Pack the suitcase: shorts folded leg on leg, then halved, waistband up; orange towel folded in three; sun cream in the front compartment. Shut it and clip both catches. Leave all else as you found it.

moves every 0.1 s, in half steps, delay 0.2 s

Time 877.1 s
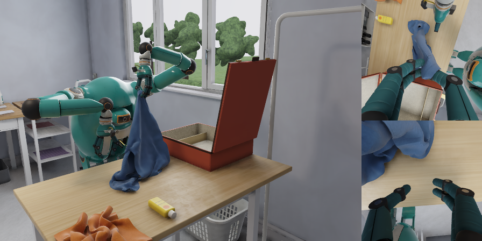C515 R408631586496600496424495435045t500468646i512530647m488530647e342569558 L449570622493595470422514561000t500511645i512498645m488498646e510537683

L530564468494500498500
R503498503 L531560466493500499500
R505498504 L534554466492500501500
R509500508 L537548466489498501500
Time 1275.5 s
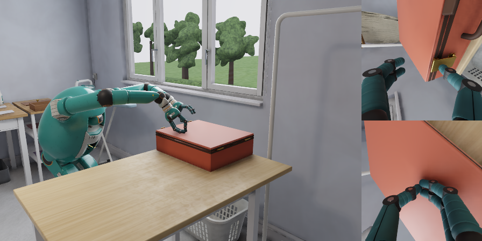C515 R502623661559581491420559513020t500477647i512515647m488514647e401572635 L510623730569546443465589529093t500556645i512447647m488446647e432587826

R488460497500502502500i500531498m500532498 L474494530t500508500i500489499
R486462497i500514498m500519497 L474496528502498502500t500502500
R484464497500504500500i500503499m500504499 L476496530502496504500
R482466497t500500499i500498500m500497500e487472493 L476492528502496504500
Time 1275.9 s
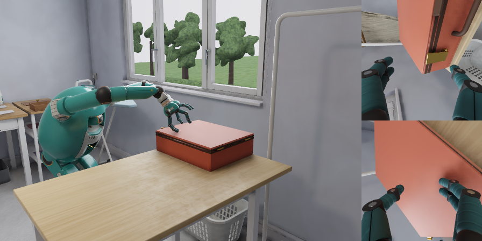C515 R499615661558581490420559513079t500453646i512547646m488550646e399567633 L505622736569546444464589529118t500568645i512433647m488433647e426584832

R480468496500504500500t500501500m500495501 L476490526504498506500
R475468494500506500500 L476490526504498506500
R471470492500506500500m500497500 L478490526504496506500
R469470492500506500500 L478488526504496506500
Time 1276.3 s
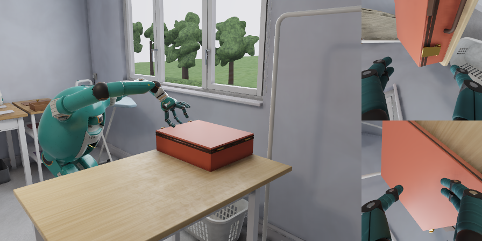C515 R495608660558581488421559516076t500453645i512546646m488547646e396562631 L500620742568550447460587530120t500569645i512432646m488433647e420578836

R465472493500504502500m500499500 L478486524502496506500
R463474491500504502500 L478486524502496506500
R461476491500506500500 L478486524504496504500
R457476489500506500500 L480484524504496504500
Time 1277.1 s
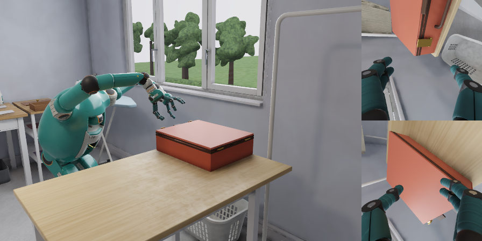C515 R477596656557581484422559522075t500453645i512546646m488546646e384552621 L491614753568558454452582532120t500569645i512432646m488433647e408570841

R443486485500504502500 L482478520504496506500
R443490485500504500500 L483478517504496506500
R445492486500504500500 L487480515502496504500
R451494488500504502500 L489482513502498504500
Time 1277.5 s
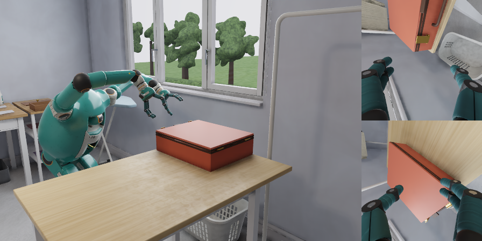C515 R465593652556581482423559525075t500453645i512546646m488546646e376549614 L487609757566562458448578533120t500569645i512432646m488433647e403567842

R463498491500504502500e475490488 L491486511502498504500e490502505
R475498494 L495490506
R488500497 L498496502
hold
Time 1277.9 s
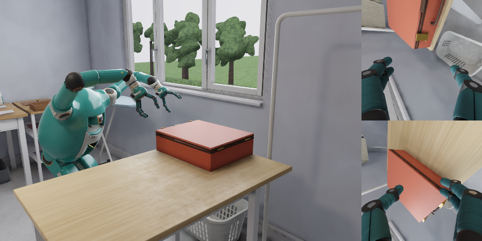C515 R456592650555581481424559527075t500453645i512546646m488546646e370547610 L485606760566564460445577533120t500569645i512432646m488433647e401566843

hold
R500500500
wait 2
L498500500
hold
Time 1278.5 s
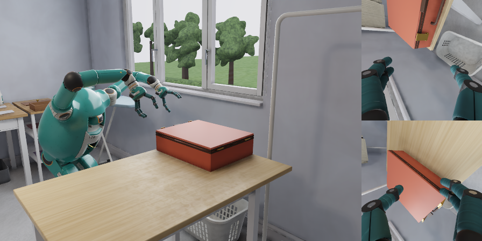C515 R455592650555581481423558527075t500453645i512546646m488546646e369547610 L484606760566564460445577533120t500569645i512432646m488433647e401566843

L498498500
hold
hold
hold
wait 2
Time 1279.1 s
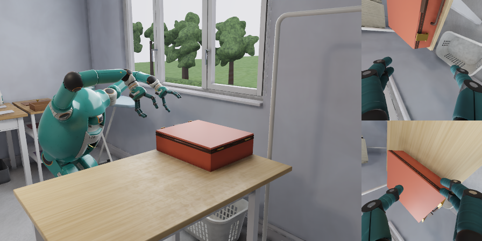C515 R455592650555581481423558527075t500453645i512546646m488546646e369547610 L484606760566564460445577533120t500569645i512432646m488433647e401566843

hold
hold
hold
hold
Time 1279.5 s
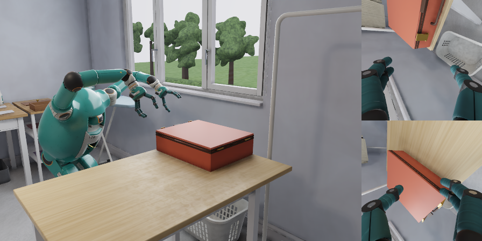C515 R455592650555581481423558527075t500453645i512546646m488546646e369547610 L484606760566564460445577533120t500569645i512432646m488433647e401566843

hold
hold
hold
hold
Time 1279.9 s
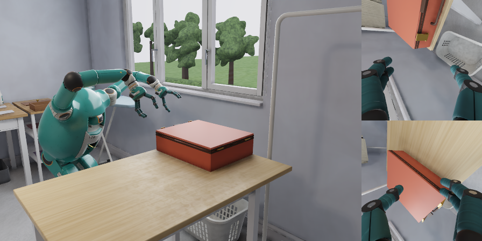C515 R455592650555581481423558527075t500453645i512546646m488546646e369547610 L484606760566564460445577533120t500569645i512432646m488433647e401566843

done
